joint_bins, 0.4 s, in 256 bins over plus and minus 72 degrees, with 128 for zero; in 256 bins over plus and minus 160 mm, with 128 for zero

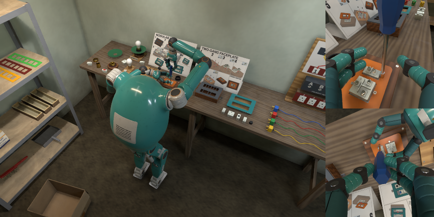R joints 115 37 -72 91 104 -93 5, 452 22 1038, 0 4 -100, 26 96 4, 15, tips 0 -17 146, 12 15 146, -12 17 147. L joints 28 35 -16 120 73 -51 59, 457 37 915, 38 -87 -33, -92 -39 -1, 48, tips 0 36 146, 12 -28 147, -12 -30 147. Torso joints 450. Base. Camera -874 -666 2171, 59 34 -73, 50 -87 0

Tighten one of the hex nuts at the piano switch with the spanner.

128 128 128 128 128 127 126 0 128 128 128 128 128 128 128 128 128 128 128 128 128 128 128 128 102 128 127 128 128 128 128 128 127 128 128 128 128 128
